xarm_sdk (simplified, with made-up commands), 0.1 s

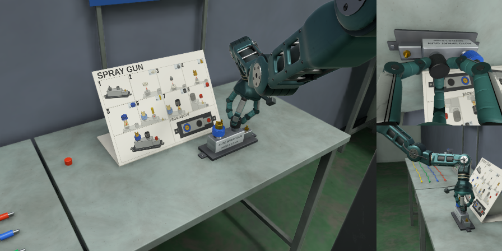R 606 -43 953, 1 24 -97, 1 97 24, 31, tips 0 -25 152, 20 12 152, -20 11 152. Base. Camera -253 303 1498, 83 -17 -54, -18 -98 4
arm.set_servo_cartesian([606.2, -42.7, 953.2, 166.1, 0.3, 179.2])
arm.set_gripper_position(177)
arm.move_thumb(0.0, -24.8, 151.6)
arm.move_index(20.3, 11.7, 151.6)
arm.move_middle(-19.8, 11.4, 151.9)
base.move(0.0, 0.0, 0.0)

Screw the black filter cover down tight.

arm.set_servo_cartesian([605.9, -42.3, 954.2, 166.0, -0.1, 151.4])
arm.set_gripper_position(92)
arm.move_thumb(0.0, -15.1, 147.8)
arm.move_index(9.3, 5.3, 146.5)
arm.move_middle(-7.6, 4.4, 145.7)
base.move(-0.1, 0.0, 0.0)
